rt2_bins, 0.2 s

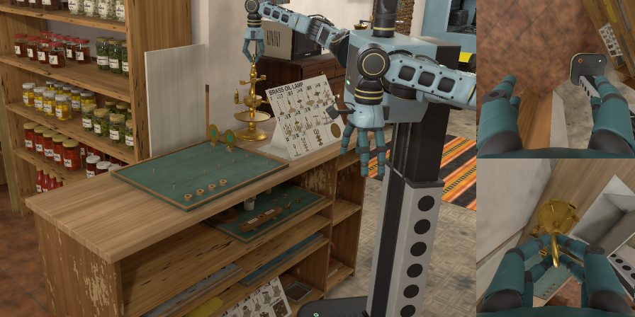R 307 -702 353, 0 0 -100, -95 32 0, 4, tips 18 -12 131, 19 8 130, -19 13 131, -19 -7 131. L 264 428 335, 0 0 -100, 0 -100 0, 112, tips 19 66 131, 19 -66 131, -19 -66 131, -19 66 131. Base. Camera 700 1420 751, -14 -92 -37, -99 15 1

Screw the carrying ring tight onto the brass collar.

0 129 129 128 128 128 138 232 128 125 128 128 131 128 128 131 128 128 123 128 128 128 128 128 128 128 0 128 128 128 128 128 128 128 128 128 128 128 128 128 128 128
